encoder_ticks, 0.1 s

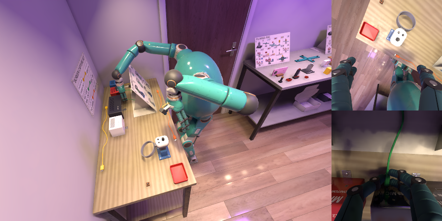R joints 111 39 -112 72 117 -64 -56, 559 -118 47, -1 1 -100, -19 98 1, 6, tips 0 -11 145, 12 12 146, -12 12 146. L joints 106 130 -68 126 -58 107 -33, 224 440 295, 0 0 -100, 53 -85 0, 126, tips 0 75 145, 12 -74 147, -12 -74 147. Torso joints 470. Base. Camera 309 925 837, -7 -72 -69, -99 15 -7
3312,2495,778,2869,3383,1322,1416,6,0,-11,145,12,12,146,-12,12,146,3258,3527,1277,3478,1385,3261,1668,126,0,75,145,12,-74,147,-12,-74,147,470,0,0,2048

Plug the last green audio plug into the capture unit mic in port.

3305,2485,785,2840,3382,1321,1401,0,0,0,140,12,1,142,-12,3,143,3257,3524,1275,3476,1383,3260,1669,126,0,75,145,12,-74,147,-12,-74,147,470,0,0,2048
